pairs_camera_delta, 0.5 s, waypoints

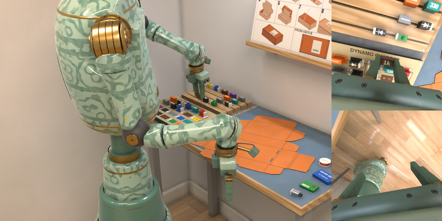R 195 239 1492, 7 90 43, -2 43 -90, 110. L 155 -73 2141, 14 87 47, 59 31 -74, 31. Base. Camera 927, -7 -90 -43

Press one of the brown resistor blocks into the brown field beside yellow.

L: position x=-58 y=+47 z=-54 rotation rx=-0.2 ry=-0.1 rz=+0.2 grip=-30 | base forward=+0 left=+0 turn_left=+0.0
